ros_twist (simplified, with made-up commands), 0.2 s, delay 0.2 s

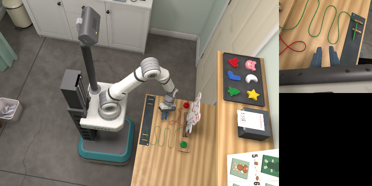R 455 1 74, -7 -55 -83, -91 -31 28, 17. Base. Camera 239 -630 1615, 1 47 -89, 99 11 7

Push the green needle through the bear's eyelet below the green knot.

twist: {linear: {x: -0.149, y: -0.186, z: -0.010}, angular: {x: 0.62, y: -0.28, z: -0.41}}
gripper: {position: 0.017}
cmd_vel: {linear: {x: 0.000, y: 0.000}, angular: {z: 0.00}}
